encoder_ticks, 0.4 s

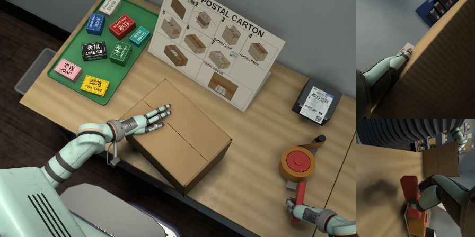R joints 18 52 -23 55 -94 83 13, 420 -428 63, 47 12 -87, -24 97 0, 16, tips 11 24 104, 16 53 105, 3 53 106. L joints -10 6 -22 119 27 -53 2, 385 74 159, 38 -21 -90, -79 43 -44, 24, tips 43 -88 62, 23 -120 81, 4 -130 85. Torso joints 396. Base. Camera 90 -176 1245, 31 16 -94, 49 -87 1
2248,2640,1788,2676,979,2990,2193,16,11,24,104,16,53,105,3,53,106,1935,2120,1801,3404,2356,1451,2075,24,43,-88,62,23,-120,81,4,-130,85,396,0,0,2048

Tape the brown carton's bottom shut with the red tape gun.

2135,2771,1877,2922,999,3029,2342,1,16,51,93,16,34,97,4,42,101,1943,2122,1804,3390,2364,1432,2079,9,41,-88,63,22,-113,88,6,-120,95,397,0,0,2048
